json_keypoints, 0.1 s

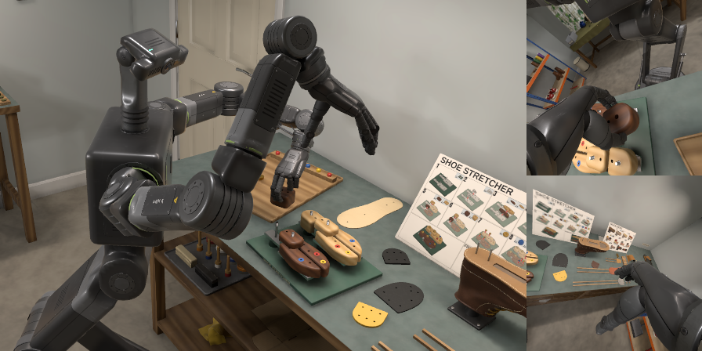R 423 -306 578, 0 0 -100, 100 0 0, 96, tips 15 -12 123, 21 106 124, 4 106 125, -13 107 122, -28 104 102. L 397 217 167, 0 0 -100, 55 83 0, 52, tips 14 -13 124, 24 -80 125, 6 -80 125, -10 -43 56, -22 -42 50. Base. Camera 212 -1266 1022, 7 88 -47, 100 -5 6
{"right": {"points": [423.0, -305.5, 698.3, 364.7, -305.7, 578.5, 480.7, -305.6, 578.2], "thumb": [15.0, -12.0, 123.1], "index": [21.1, 105.6, 124.2], "middle": [4.0, 106.3, 125.3], "ring": [-12.5, 106.7, 121.6], "little": [-28.1, 104.4, 102.2]}, "left": {"points": [397.0, 216.5, 287.0, 417.3, 247.0, 167.1, 377.3, 186.8, 166.8], "thumb": [14.5, -12.8, 124.4], "index": [23.6, -80.0, 125.2], "middle": [6.4, -80.1, 125.0], "ring": [-10.1, -43.0, 55.7], "little": [-22.0, -42.1, 50.5]}, "base": [0.0, 0.0, 0.000]}

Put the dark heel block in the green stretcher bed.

{"right": {"points": [422.8, -305.5, 698.3, 364.6, -305.8, 578.4, 480.6, -305.7, 578.2]}, "left": {"points": [388.6, 173.6, 283.9, 411.5, 191.9, 164.0, 366.1, 156.0, 163.9], "thumb": [16.1, -39.8, 119.2], "index": [22.6, -65.5, 123.1], "middle": [5.5, -66.6, 122.0], "ring": [-10.2, -43.3, 55.6], "little": [-21.7, -42.1, 50.4]}}
